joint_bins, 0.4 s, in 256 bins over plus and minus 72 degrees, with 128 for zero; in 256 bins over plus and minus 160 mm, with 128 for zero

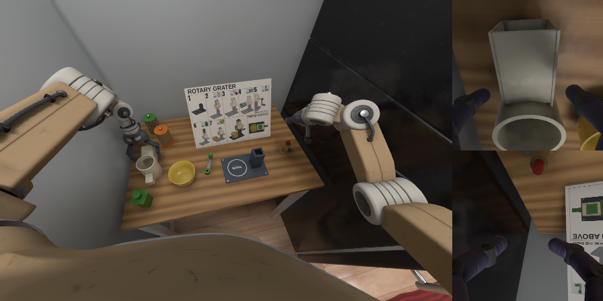R joints 44 10 -23 85 -56 -84 -17, 586 -213 222, 64 -12 -76, 1 99 -14, 44, tips 0 -31 146, 0 30 147. L joints 85 9 130 47 66 28 -35, 407 429 76, -19 -9 -98, 44 -90 0, 81, tips 0 49 146, 0 -49 147. Torso joints 601. Base. Camera 90 13 660, 57 9 -82, 15 -99 0

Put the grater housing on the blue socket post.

128 128 128 128 128 128 128 89 128 128 128 128 128 128 123 129 130 124 125 127 129 164 128 128 128 128 128 128 128 128 128 128
